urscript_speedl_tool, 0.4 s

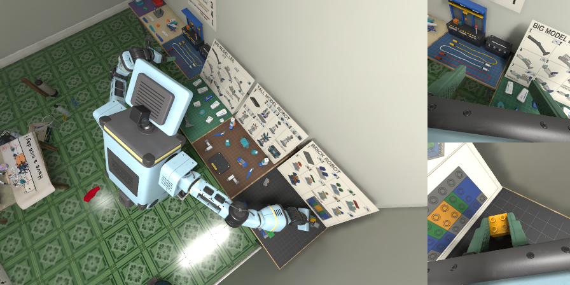R 521 1202 -38, 75 65 -13, -17 0 -99, 30. L -320 901 917, 53 58 62, 77 0 -64, 110. Base. Camera 1223, -3 94 35, 100 4 0

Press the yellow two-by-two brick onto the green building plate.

speedl(in_tool([0.009, 0.021, -0.121, -0.18, 0.00, 0.15]), a=5) # right
rq_move(255) # right
speedl(in_tool([0.000, 0.000, 0.000, 0.00, 0.00, 0.00]), a=5) # left
rq_move(0) # left
set_base([0.000, 0.000, 0.000])
